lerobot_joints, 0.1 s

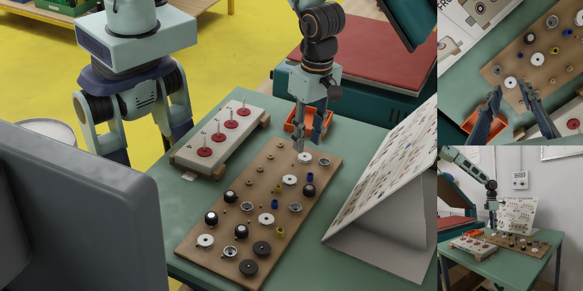R joints -25 48 -22 84 20 53 1, 594 98 69, 0 -1 -100, -8 -100 1, 40. Torso joints 442. Base. Camera 1208 -640 771, -62 49 -61, 63 78 -1
{"j1.pos": -24.6, "j2.pos": 47.7, "j3.pos": -22.4, "j4.pos": 83.6, "j5.pos": 20.2, "j6.pos": 52.9, "j7.pos": 0.8, "grip.pos": 29, "t1.pos": 442.4, "forward.pos": 0.0, "left.pos": 0.0, "turn_left.pos": 0.0}

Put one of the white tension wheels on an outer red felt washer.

{"j1.pos": -24.3, "j2.pos": 47.8, "j3.pos": -22.1, "j4.pos": 84.1, "j5.pos": 20.5, "j6.pos": 51.9, "j7.pos": 0.4, "grip.pos": 29, "t1.pos": 442.5, "forward.pos": 0.0, "left.pos": 0.0, "turn_left.pos": 0.0}
